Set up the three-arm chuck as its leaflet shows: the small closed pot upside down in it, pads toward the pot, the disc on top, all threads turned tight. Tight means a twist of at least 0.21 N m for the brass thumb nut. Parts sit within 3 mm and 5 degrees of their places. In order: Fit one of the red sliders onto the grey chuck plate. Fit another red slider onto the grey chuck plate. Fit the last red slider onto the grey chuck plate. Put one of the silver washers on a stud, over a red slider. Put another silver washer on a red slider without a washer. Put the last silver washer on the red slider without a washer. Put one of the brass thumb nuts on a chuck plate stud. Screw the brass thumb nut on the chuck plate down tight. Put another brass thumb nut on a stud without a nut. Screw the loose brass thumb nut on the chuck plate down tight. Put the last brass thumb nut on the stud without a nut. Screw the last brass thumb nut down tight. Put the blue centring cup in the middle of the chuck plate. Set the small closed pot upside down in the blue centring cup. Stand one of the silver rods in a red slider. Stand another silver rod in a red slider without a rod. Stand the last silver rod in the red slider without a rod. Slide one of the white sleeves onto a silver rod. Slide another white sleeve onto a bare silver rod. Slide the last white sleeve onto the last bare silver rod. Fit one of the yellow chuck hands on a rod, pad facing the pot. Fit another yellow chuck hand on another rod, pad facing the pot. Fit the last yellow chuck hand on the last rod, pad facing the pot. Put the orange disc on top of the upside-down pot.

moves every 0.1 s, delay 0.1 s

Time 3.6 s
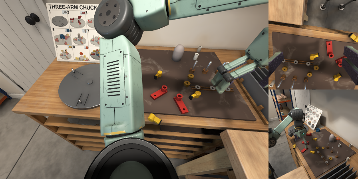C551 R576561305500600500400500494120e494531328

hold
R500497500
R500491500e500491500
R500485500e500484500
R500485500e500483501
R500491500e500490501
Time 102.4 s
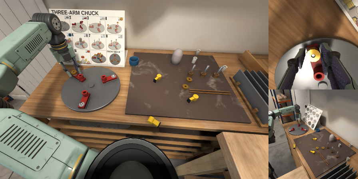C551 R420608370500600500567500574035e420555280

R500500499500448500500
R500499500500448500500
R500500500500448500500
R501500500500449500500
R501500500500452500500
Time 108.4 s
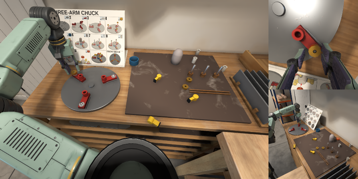C551 R422602370500600500403500475039e419561282

R543481498500487500500e506480502
R549492497500482500500
R552497497500479500500
R552497497500478499500
R551497497500478499500
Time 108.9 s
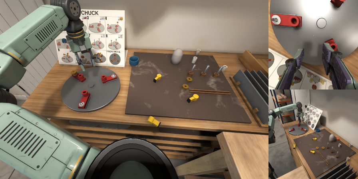C551 R446594369499600500415499447041e422551283

R551497498500477499500
R553497498500476499500e511492517
R553497497500475499500e512493518
R551497497500475499500
R551497497500474499500
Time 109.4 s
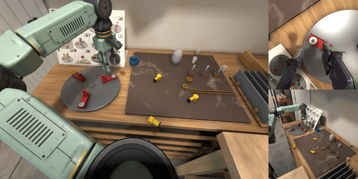C551 R475593368499600500447500415042e427546290

R552497497500474499500
R552497498500474499500e519494524
R552497497500474499500e519505529
R552498497500473499500e522502528
R551497497500474500500e525500527
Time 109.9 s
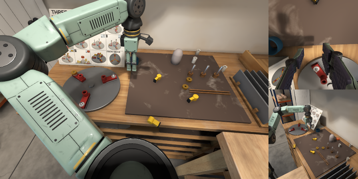C551 R503591366500600500493500400041e437542303

R552497497500474500500e527501528
R552497498500474499500e530498526
R551497498500475499500e531502526
R551497497500476500500e534500524
R552497497500475500500e537496521
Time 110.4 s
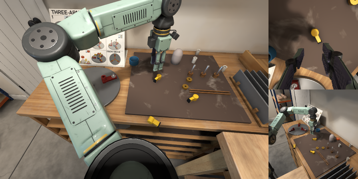C551 R531590365500600500540500408042e453542317

R552497496501476499500e538501522
R552497496501477499500e539502520
R550497498500479500500e541496515
R552498497500479500500
R550503497501481499500
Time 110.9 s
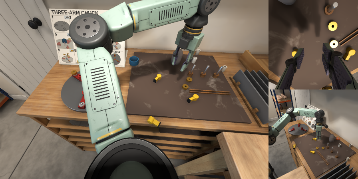C551 R559588364499600499575500433042e475541329

R546510497501484499500e538514514
R531523499500491499500e524523514
R516534500e509520509
R505531500e501513505
R501521500e498510503
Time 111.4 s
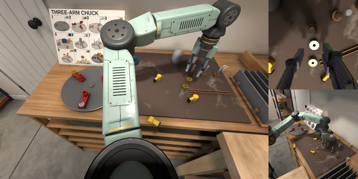C551 R577599362500600499586500449042e491546335

R500510500
hold
hold
hold
R500506500
R500513499
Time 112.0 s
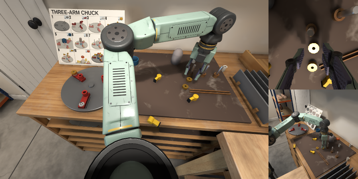C551 R577603362500600500586500449042e491549336

R500516499
R500516500
R500513500
R500510500
hold
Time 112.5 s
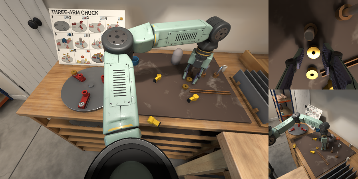C551 R577610362500600500586500449042e490552337

R500502500
hold
R500500500500500500478
hold
hold
hold
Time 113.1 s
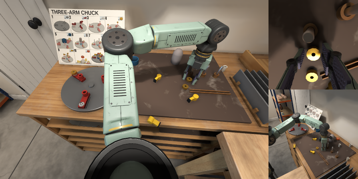C551 R577612362500600500586500449032e490553337

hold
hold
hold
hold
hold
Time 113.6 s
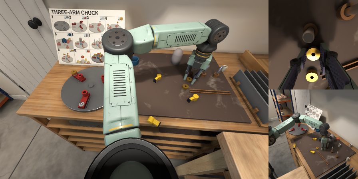C551 R577612362500600500586500449028e490553337

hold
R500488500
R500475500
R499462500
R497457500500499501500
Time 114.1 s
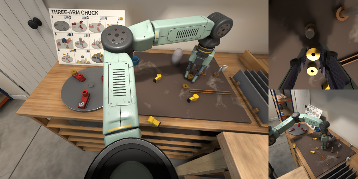C551 R577604362500600500586499449028e490550336

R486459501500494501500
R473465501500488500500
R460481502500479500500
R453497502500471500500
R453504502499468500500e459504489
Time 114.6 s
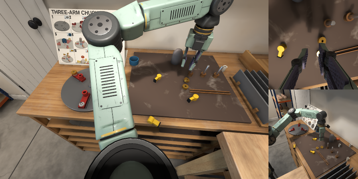C551 R563588363500600501596500471021e482540331

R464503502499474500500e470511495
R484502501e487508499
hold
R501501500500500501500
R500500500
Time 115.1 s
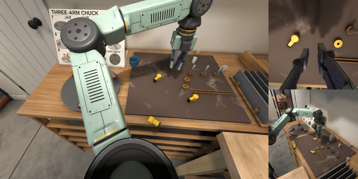C551 R552589363501600500600499500019e469542327

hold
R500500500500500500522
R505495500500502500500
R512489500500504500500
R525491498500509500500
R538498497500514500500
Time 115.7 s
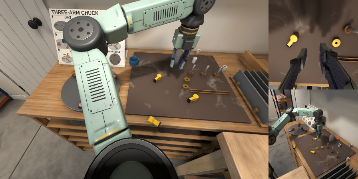C551 R554587363500600500600500497032e472541328

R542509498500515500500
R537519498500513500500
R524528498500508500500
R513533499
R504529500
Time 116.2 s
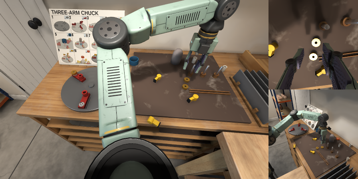C551 R572593362499600500597500475042e488545334

R501521500
R500511500
hold
hold
hold
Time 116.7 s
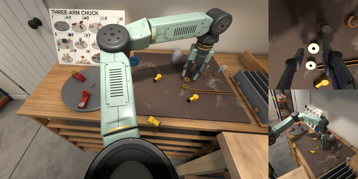C551 R574603362500600500597500475042e488549335

R500506499
R500513499500501500500
R500516500
R500516500
R500514499
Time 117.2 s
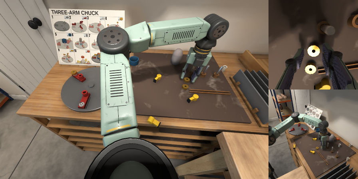C551 R574609362500600500596500474042e487552336

R500510500
hold
R500501500
R500500500500500500478
hold
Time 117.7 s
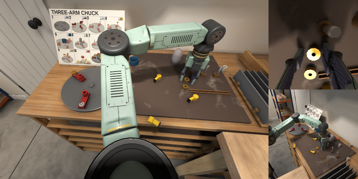C551 R574612362500600500596500474042e487553336

hold
hold
hold
hold
hold
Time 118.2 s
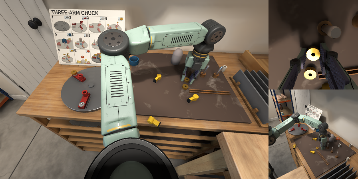C551 R574612362500600500596500474028e487553336

hold
hold
hold
R498488500
R494476500500499500500
R481470501501493500500
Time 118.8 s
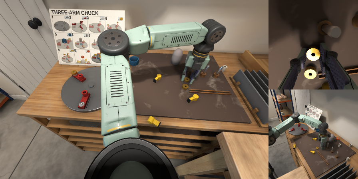C551 R573610362500600500596500474028e487552336

R466474502500486500500
R455483503500479500500
R449493503499473500500e459494484
R446497503499468500500e456496481
R448498502499467500500
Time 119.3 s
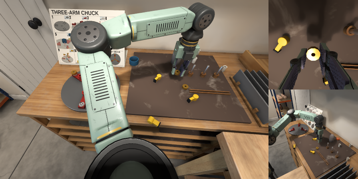C551 R554599363500600501600500504028e470545329

R449497502500466501500
R451497503500467501500e465506480
R451497503499467500500e467511481
R451498504499466500500e469503477
R452497503500467501500
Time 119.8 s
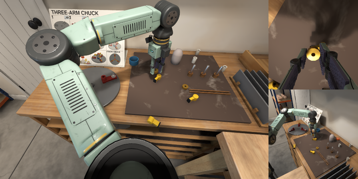C551 R527598364501600500578499563028e449546317

R453497502500467501500
R451498503499467500500
R450498503499467500500
R447497503500467500500e480497472
R449497503500469500500e479510477
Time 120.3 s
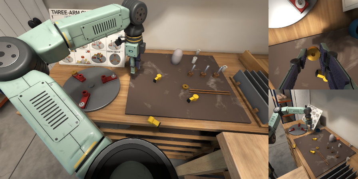C551 R500597365500600500525500597028e436542301

R450501503500471500500e481513480
R455506503500476501500e486507482
R469510502500483501500
R485513501500491501500
R496509500
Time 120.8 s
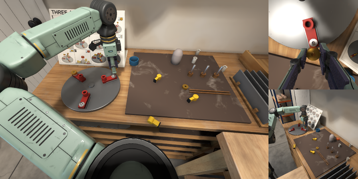C551 R475598367501600500477500597028e427547291

R499503500
R500500500500500500500
hold
hold
R499503499
R499507499
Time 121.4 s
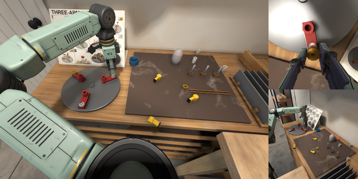C551 R474601367500600500474500597028e427548290

R499509499
R500508500
R500508500
R501510500
hold
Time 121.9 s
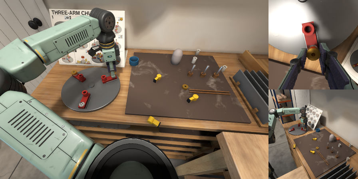C551 R474604367500600500474500597028e426549290

hold
R499500500
hold
R499500500500503500500
R499500500500516500500
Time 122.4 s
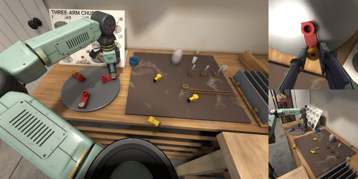C551 R474606366500600500474500597028e426550290

R499500500500531500500
R499500500500543500500
R499500501500549500500
R499500501500552500500e497516503
R499500501500552500500
